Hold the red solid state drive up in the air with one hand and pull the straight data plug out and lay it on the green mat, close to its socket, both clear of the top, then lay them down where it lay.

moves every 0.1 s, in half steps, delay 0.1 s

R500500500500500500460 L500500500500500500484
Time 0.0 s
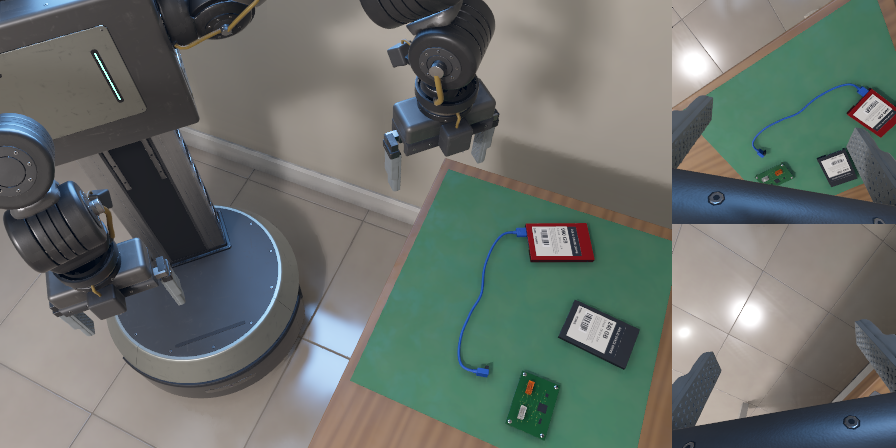C558 R421674329500600500594500533110e361587326 L522659370500600500595500533110e516574432

R504502501501508498460 L506504500500508500500
R513504503500520494460 L515510502500518500500
R524508504502534485460 L528520503499532498500
R533510506503548481460 L540528502501546498500
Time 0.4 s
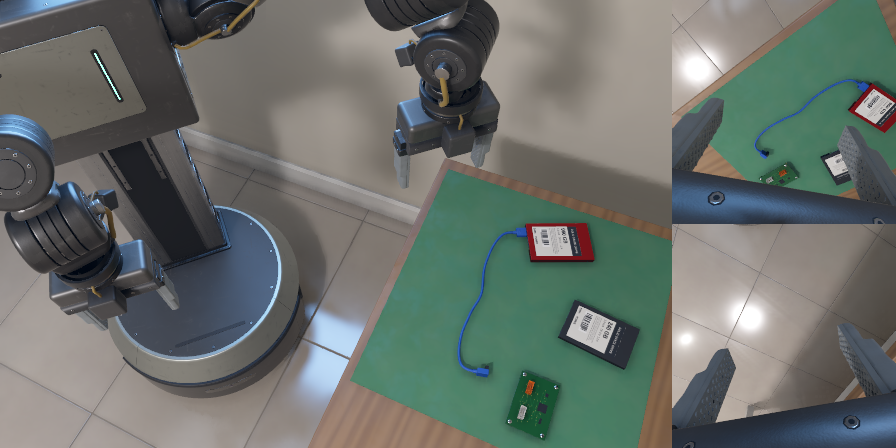C558 R422674330502600500596498527084e360588325 L523659370500600500596500527094e517575431

R539512506506560476464 L550534501501558496500
R543512507508564475500 L554536502501562496500
R543512507512564474500 L555538504501564496500
R543512507514562474500 L555538506501564496500
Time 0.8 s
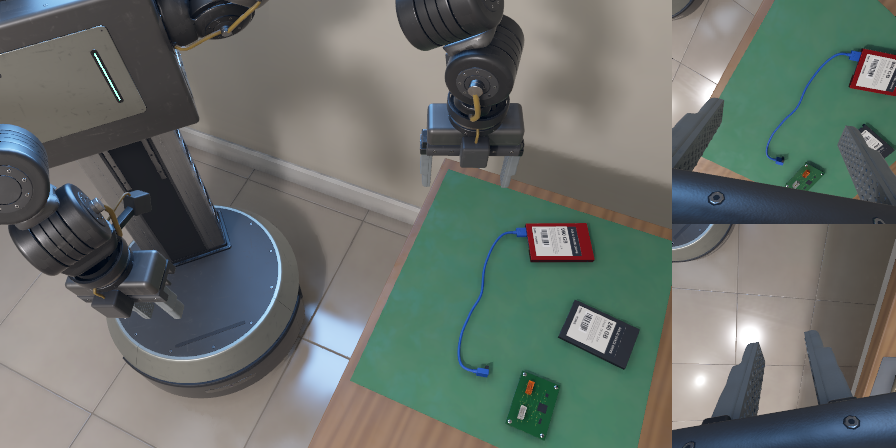C558 R430677331519598500597481484034e358594320 L534667370502600500599498486094e518577430

R543512507517562472500 L555538504501564498500
R543512507520562474500 L552538502503564497500
R541512505524560475500 L554538502503564495500
R541510505526560474500 L555536504503564495500
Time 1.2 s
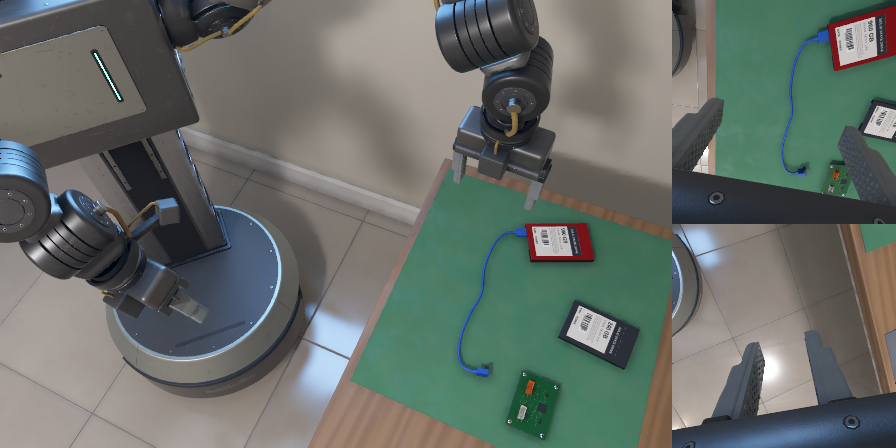C558 R439679332536593500576471443034e356603315 L544675371504600500583497445094e520581427

R541510505528560474500 L555536504503564495500
R544510509530558473500 L555536504503566495500
R543512507532556473500 L555538504503566497500
R543510507534554474500 L555538504503564497500
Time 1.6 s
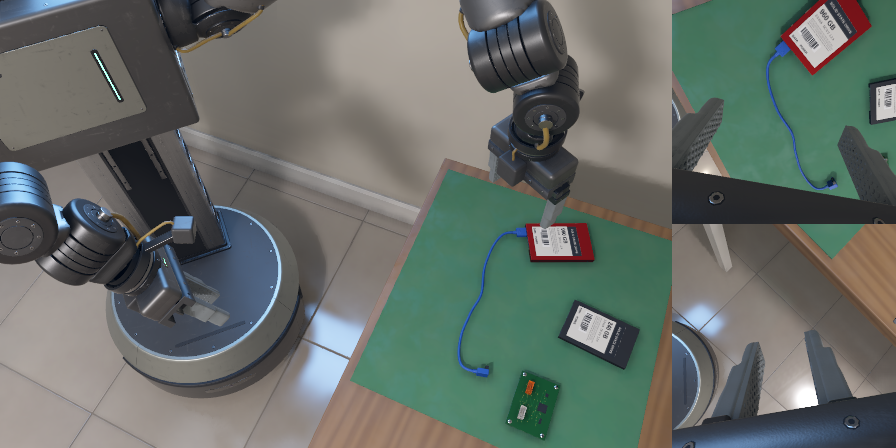C558 R447681333550587500546473415034e355614311 L554681372506600500556497417094e522584423

R541510505538552473500 L555538504505564496500
R541508507540550472500 L555538504505564495500
R539510506541548474500 L546546502503554495500
R539508506541544474500 L535560501501538498500
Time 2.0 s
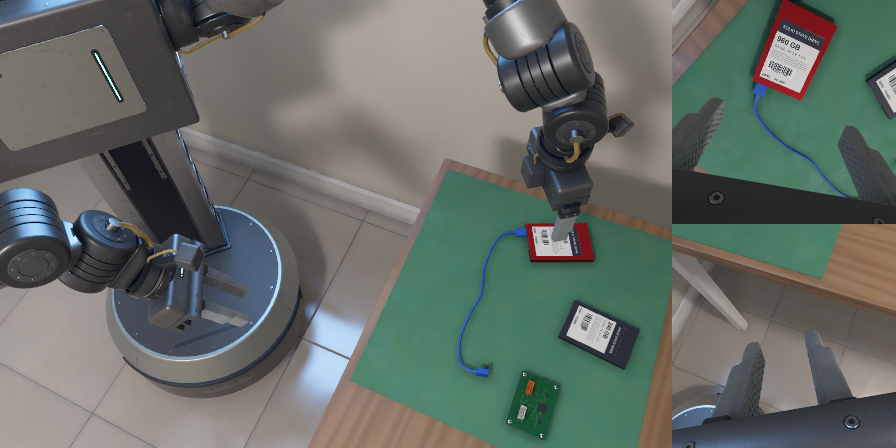C558 R455683335565576500509492401034e354626309 L565689373508600500514499401094e524589417

R533508506535536478500 L521562502501520498500
R524506504527526484500 L513552501
R513502503516516491500 L504530499
L500512500498500501500
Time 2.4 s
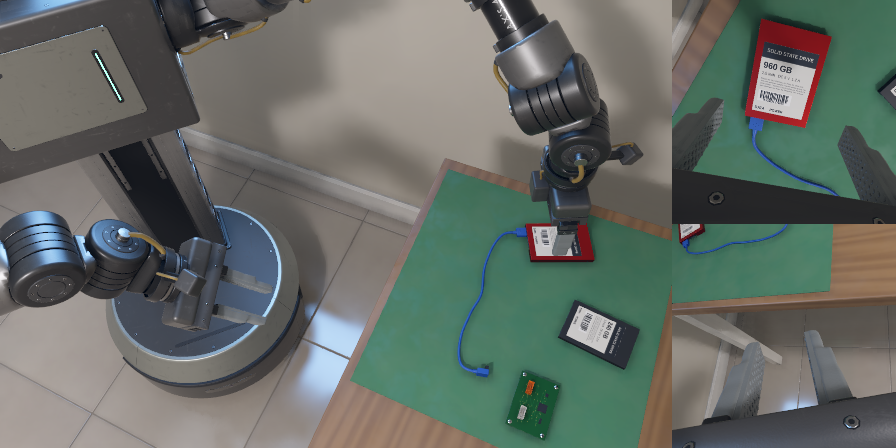C558 R462685335575566499483517403034e354638308 L571700373510600500496500400094e526596413

R501498502
L498500501500500500500
L498500501
L498504501
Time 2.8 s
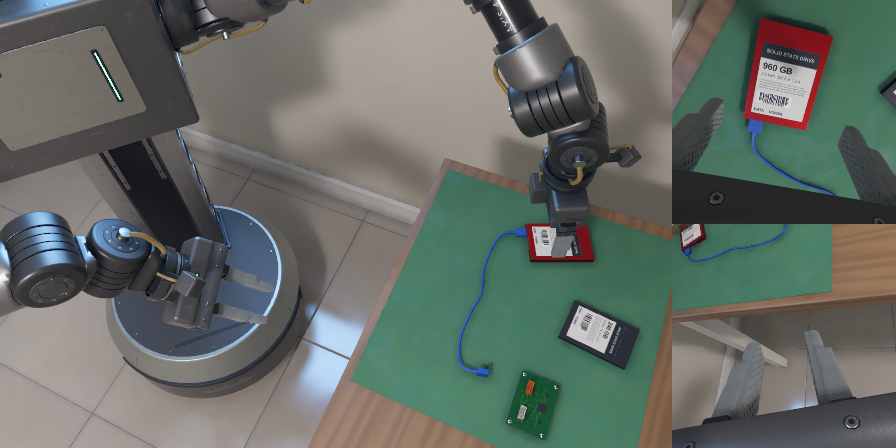C558 R463685336576565499481521404034e354640308 L571702373509600499496500400094e527597413

L497522503
L493544506
L493560506
L495562504
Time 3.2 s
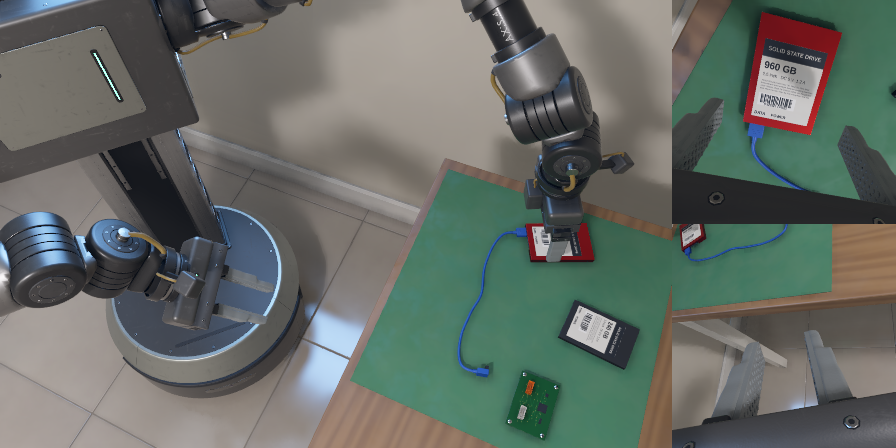C558 R462685336576565499481521404034e354640308 L570708373510600500496500400094e528599413

L499550502
L501534502
L501516502
hold
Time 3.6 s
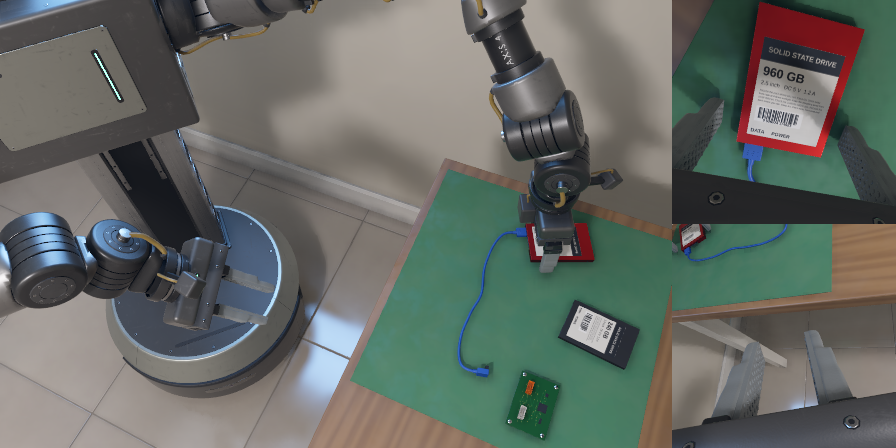C558 R463685336576565499481521404034e354640308 L570717374510600500496500400094e530606411

hold
L499498498501500502460
L499500498501500502460
L500500500500500500460
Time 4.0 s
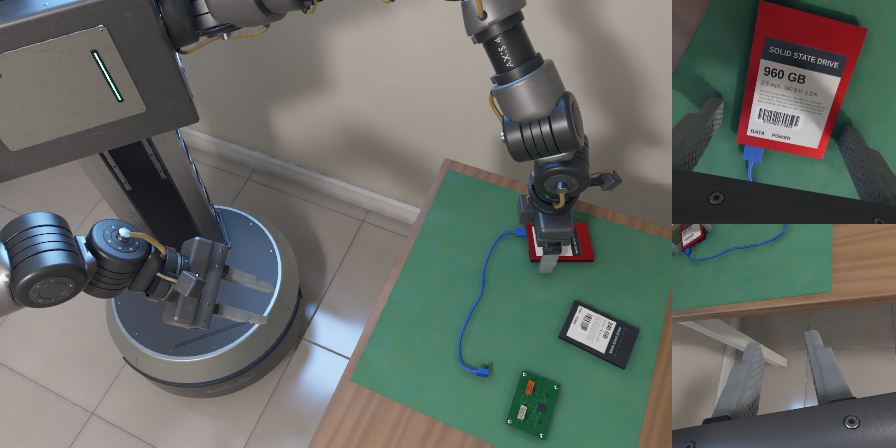C558 R463685336576565499481521404034e354640308 L570717374509600500496500400093e530606411

L498500501500500500466
hold
L500498500500500500500
hold
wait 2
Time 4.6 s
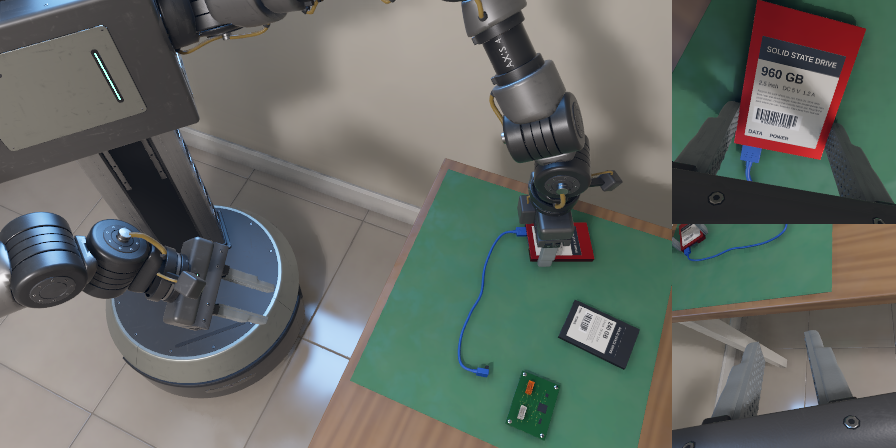C558 R463685336576565499481521404034e354640308 L570717374509600500496500400069e530606411

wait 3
L498498501
hold
hold
R500500500 L500496500
R504500501505504496500 L500478500
R509502502511508493500 L494458500500498500500
R511502503518514489500 L470448498499486502500
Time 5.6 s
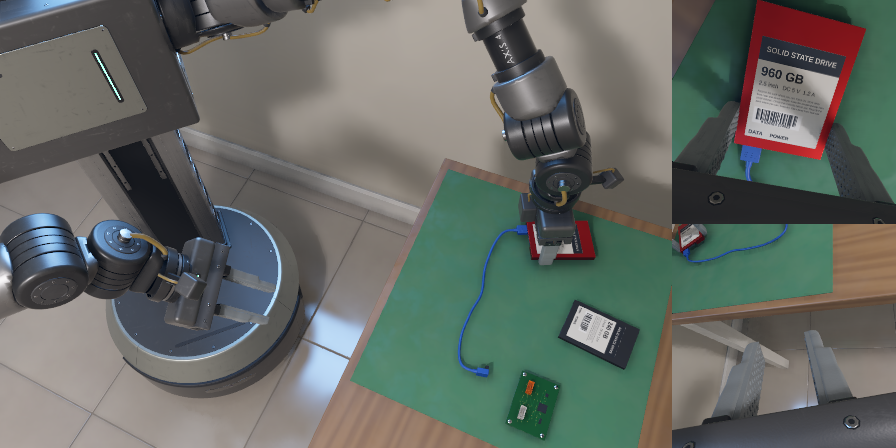C558 R463685336577564499480523405034e354640308 L570715374509600500496500400069e530605412

R516504504524518487500 L443452495497472505500
R522504504529522486500 L412464491494458510500
R524506506533524485500 L394476485495450514500
R527506507535524482500e498556509 L386480477496444516500
